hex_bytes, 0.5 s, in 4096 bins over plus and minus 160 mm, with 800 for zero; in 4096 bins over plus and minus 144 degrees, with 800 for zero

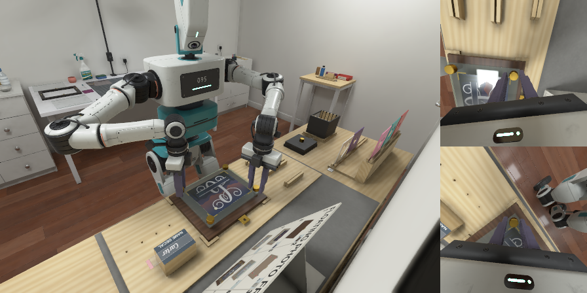R -126 559 585, 0 100 0, 6 0 100, 34. L 152 556 603, 0 100 0, 83 0 -56, 34. Base. Camera 626, 2 53 85, 100 -3 0

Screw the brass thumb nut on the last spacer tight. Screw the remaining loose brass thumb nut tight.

7FF7FD8017FF7FBAC6FEF7FF800800800804ACCFFF800800800
